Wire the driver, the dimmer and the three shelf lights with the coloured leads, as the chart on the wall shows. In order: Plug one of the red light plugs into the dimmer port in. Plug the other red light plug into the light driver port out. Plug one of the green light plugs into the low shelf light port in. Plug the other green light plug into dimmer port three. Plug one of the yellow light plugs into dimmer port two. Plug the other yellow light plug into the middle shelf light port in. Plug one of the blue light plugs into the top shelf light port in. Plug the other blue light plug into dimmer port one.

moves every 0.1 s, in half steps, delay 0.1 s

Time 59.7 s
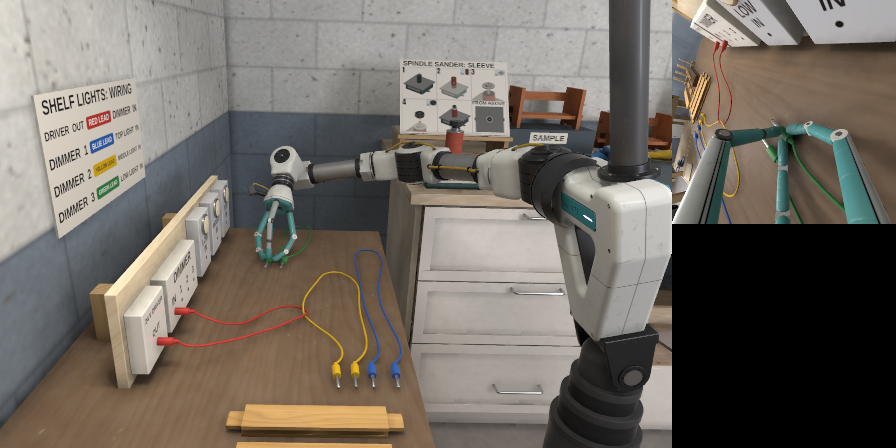C520 R462628536490567426509574566011t500490698i511504699m488505699e558572570

R503478498
R503468498i492499498
R503458498
R503450498
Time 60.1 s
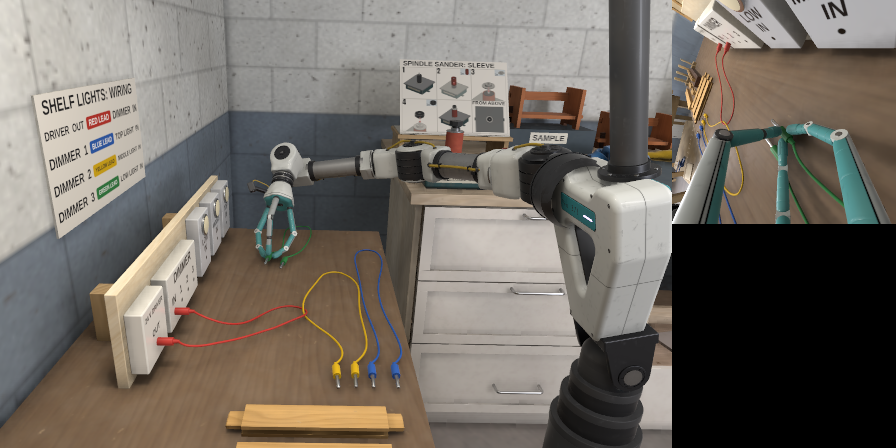C520 R462625537490567426509574566011t500490698i511505699m488505699e558571570

R503452498m508499498
R503460498
R503474498
Ri494498498m507498498
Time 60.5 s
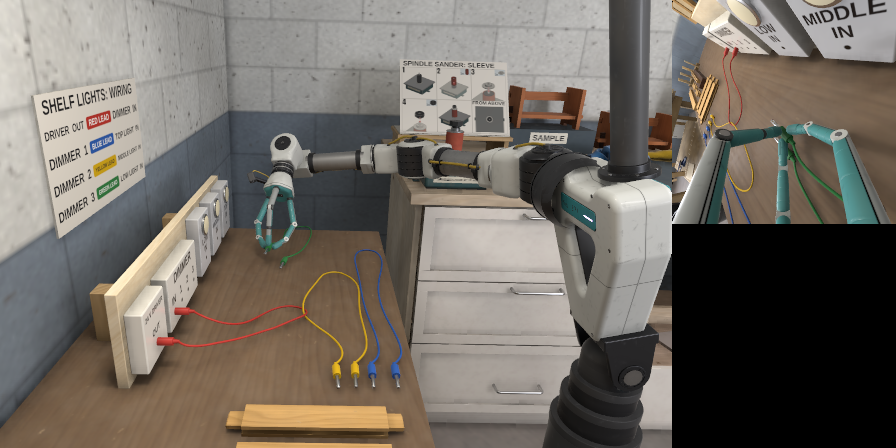C520 R462619537490567426509574566011t500490698i511505699m488505699e558569571

hold
R503494498
Rt500501500
hold
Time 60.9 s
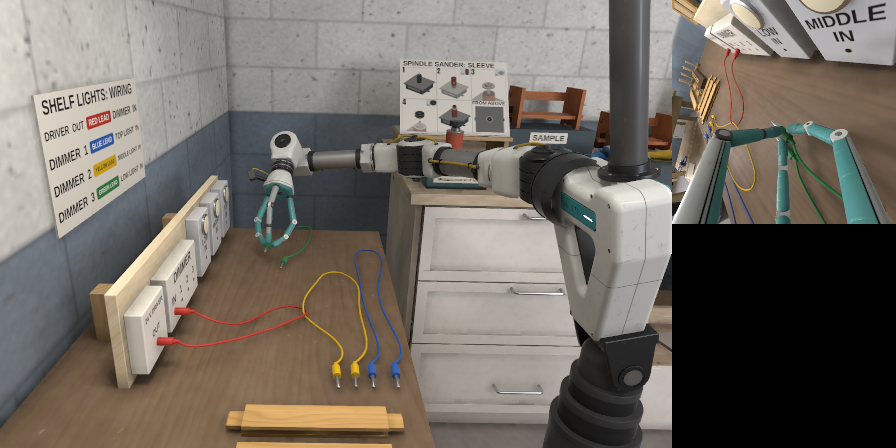C520 R462618537490567426509574566011t500490698i511504699m488505699e558568571

Ri493499498
R504492495500502500500
R502486493500506500500e507492502
R503476488500514500500
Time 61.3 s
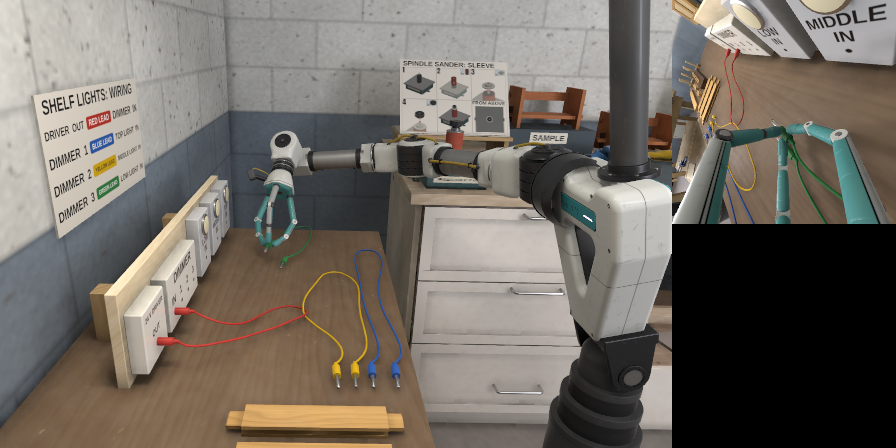C520 R462618536490567426509574566011t500490698i511504699m488505699e558568571

R504466485500522500500
R506464478500532500500
R505464474500540500500
R504472469501546502500
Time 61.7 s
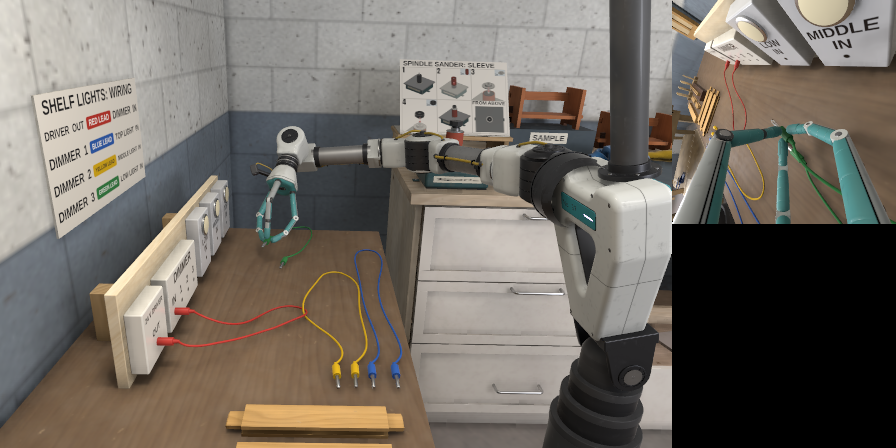C520 R462613534480567429519574565011t500490698i511504699m488505699e567565576

R505482466501548502500
R504490465500550500500
R504494465498550501500
R504494465498552501500
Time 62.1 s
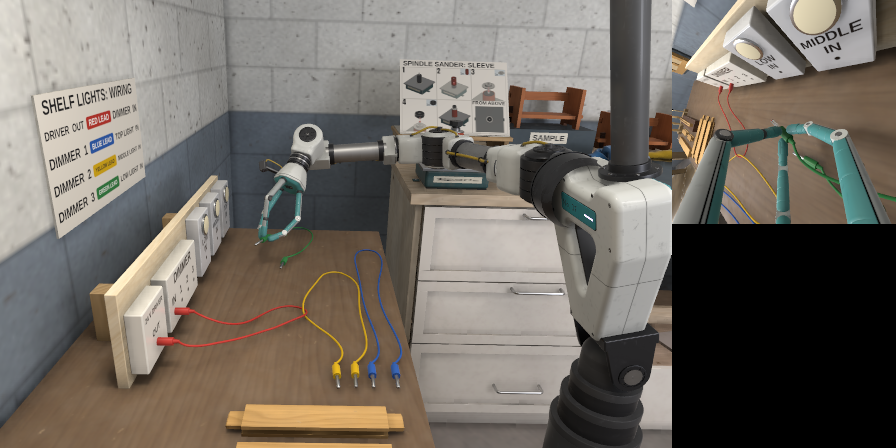C520 R461611530464568436533574559010t500490698i511504699m488505699e576564580

R505496464498552501500
R504496462498552501500
R502496463498550501500
R501496462498550501500
